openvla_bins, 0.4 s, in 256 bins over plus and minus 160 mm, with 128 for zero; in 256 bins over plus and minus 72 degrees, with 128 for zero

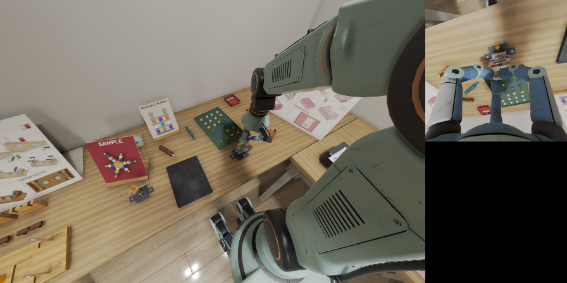R 149 -12 578, 1 57 82, -96 -22 17, 9, tips 0 -12 132, 11 6 132, -11 6 132. Base. Head -28 55. Camera 605, 0 -57 -82

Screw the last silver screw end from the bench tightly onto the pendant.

106 135 139 128 121 118 0 128 128 128 128 128 128 128 128 128 128 128 128 128 128
